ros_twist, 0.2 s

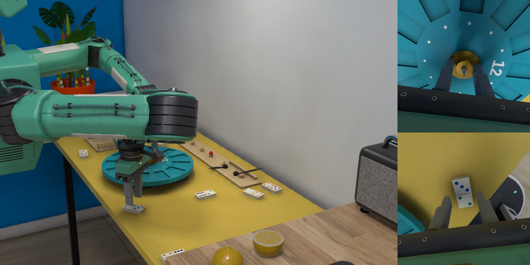R 362 -215 804, 0 0 -100, -76 -65 0, 43. L 494 -3 821, -1 0 -100, 100 -6 -1, 33. Base. Camera -94 -1458 1461, 44 83 -33, 88 -47 0

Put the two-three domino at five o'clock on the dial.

right_twist: {linear: {x: 0.000, y: 0.000, z: 0.000}, angular: {x: 0.00, y: 0.00, z: 0.00}}
right_gripper: {position: 0.043}
left_twist: {linear: {x: 0.000, y: 0.000, z: 0.000}, angular: {x: 0.01, y: 0.00, z: 1.94}}
left_gripper: {position: 0.032}
cmd_vel: {linear: {x: 0.000, y: 0.000}, angular: {z: 0.00}}
